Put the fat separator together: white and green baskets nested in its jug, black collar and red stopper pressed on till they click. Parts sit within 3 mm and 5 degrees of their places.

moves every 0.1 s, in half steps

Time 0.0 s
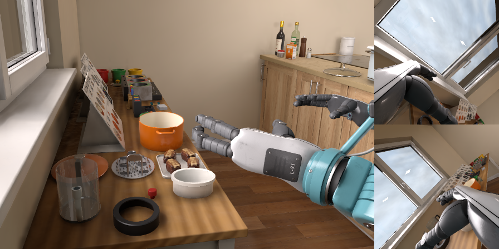C518 R581553462410498457457491590096t515488623i521606624m504606625e698539436 L521538373484498599599505516096t515512623i521394624m504394625e613548291

hold
Rt500499499i500502499
Rt500492497i500509496m500505498
Rt498485492i500516491m500514492
Rt499480487i500521486m500516488
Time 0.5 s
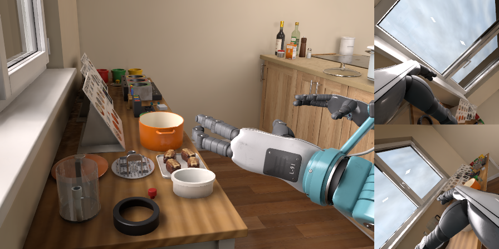C518 R581553462410498457457491590096t515481620i521611622m504612623e698539436 L521538373484498599599505516096t515512623i521394624m504394625e613548291

Rt501483487i500518486m500515488
Rt500490492i500511489m500512490
Rt501495495m500508494
Rt500498497
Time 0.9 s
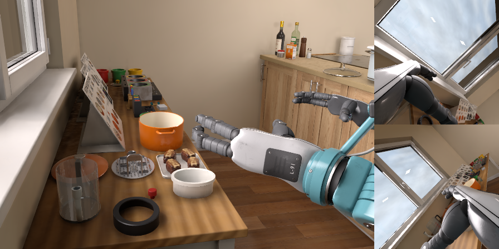C518 R581553462410498457457491590096t515465608i521629608m504629609e698539436 L521538373484498599599505516096t515512623i521394624m504394625e613548291

hold
Lt500502499i500498499
Lt500508497i500491496m500495498
Lt499515492i500485491m500486492
Lt500519487i500478485m500483489
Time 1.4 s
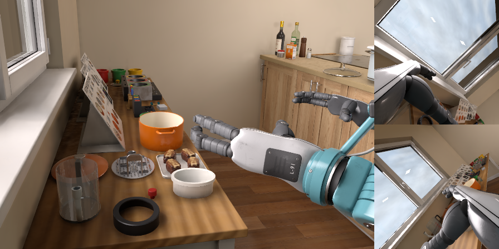C518 R581553462410498457457491590096t515464606i521630607m504630608e698539436 L521538373484498599599505516096t515519620i521388621m504388623e613548291

Lt501517487m500485488
Lt502510491i500490491
Lt500505495i500495495m500492493
Lt498502498m500495496
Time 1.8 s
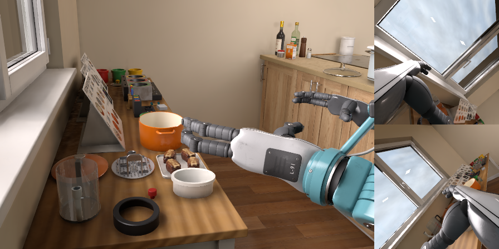C518 R581553462410498457457491590096t515464606i521630607m504630608e698539436 L521538373484498599599505516096t516536607i521371608m504373611e613548291

Rt500501500i500499501 Lt499500500i500501501m500499500
R499506509505502496500t500505505i500494505m500495505 L502504512499504498500t500495504i500505504m500505504
R497516522511504490500m500495504 L507510532496510495500i500506504
R495526535518504483500i500494505m500495505 L511520549493514492500t500495504i500505504m500505504
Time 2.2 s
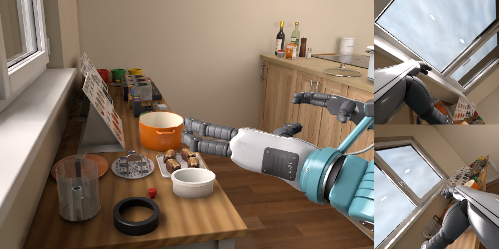C518 R580555464409503458458489590096t515467610i521625611m504627612e698540437 L522539376487499599599504513096t515533610i521375611m504374612e612549293

R497532546523506480500t500503503m500496503 L514528561490516489500t500497503i500503503e493520547
R496534550526506478500t500503502 L514536565487514486500t500497502e485518543
R497536552528506476500t500504502i500495502m500497501 L511544564483514482500t500499500e479516539
R497534554528506476500t500501500i500499500m500499500 L510550560480512479500t500492504i500506503m500504502e478516535
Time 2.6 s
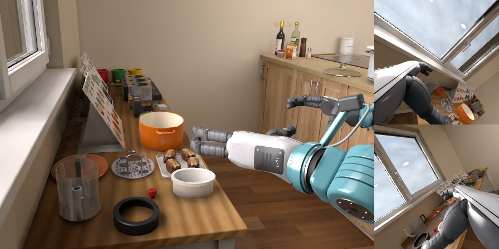C518 R579563474410524464459478589096t515471613i521621614m504623615e696540444 L525547390498509600600494502096t515530612i521377613m504377614e609553302

R500532557527504474500t500501500i500498501m500498500 L510554554480508479500t500500501i500502500m500501500e479514532
R502530556527504474500t500506504i500495503m500497502 L508556548478504480500t500496502i500505502m500502500e481510530
R502528556527504474500t500512506i500491504m500495502 L508556542478502480500t500504498i500497498m500498499e480508528
R505526558527502474500 L505558534476500481500t499500500i500500501m500500501e481508525
